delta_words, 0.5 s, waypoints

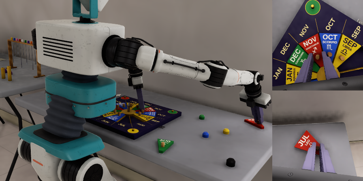R 602 541 1372, 39 87 31, 63 0 -78, 12. L 49 532 1470, 20 98 1, 3 0 -100, 26. Base. Camera 573, 1 29 96, 100 -4 0

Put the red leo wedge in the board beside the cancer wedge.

R left 59 up 58 away 4 ccw 16 close 11 L left 29 up 36 away 37 tipleft 1 open 16 B500500500
